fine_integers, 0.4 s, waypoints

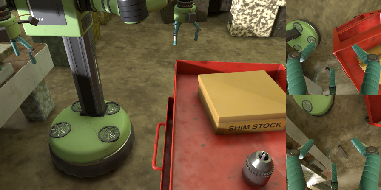R 440 39 945, 0 0 -100, 0 100 0, 102. L 77 571 875, 0 0 -100, 0 100 0, 102. Camera 1024 545 1304, -78 -13 -62, -14 99 -3
44001,3917,94475,15,-31416,-1,10197,7741,57095,87477,0,31415,1,10200

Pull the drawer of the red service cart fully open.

44001,3917,94475,15,-31416,-1,10197,9917,56580,87672,834,31586,489,6125
